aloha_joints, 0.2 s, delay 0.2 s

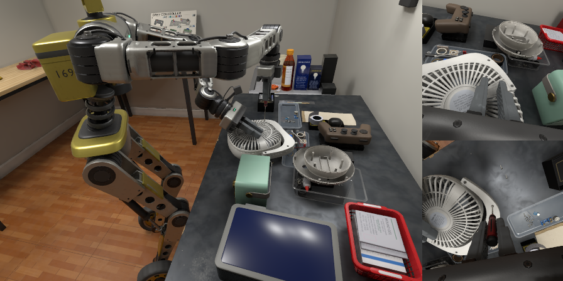R joints 84 13 -87 62 -95 89 -91, 541 -65 900, -1 0 -100, 64 77 -1, 14. L joints 73 -5 -111 87 7 -55 -86, 454 -196 840, 69 -52 -51, -61 -80 -1, 16. Torso joints 391. Base. Camera 184 -796 1271, 15 81 -57, 97 -24 -8
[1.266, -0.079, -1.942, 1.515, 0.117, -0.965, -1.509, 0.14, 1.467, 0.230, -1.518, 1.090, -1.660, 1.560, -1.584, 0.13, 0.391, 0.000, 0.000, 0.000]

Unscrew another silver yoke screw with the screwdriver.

[1.260, -0.079, -1.950, 1.501, 0.146, -0.948, -1.516, 0.14, 1.468, 0.225, -1.540, 1.072, -1.639, 1.543, -2.563, 0.00, 0.390, 0.000, 0.000, 0.000]
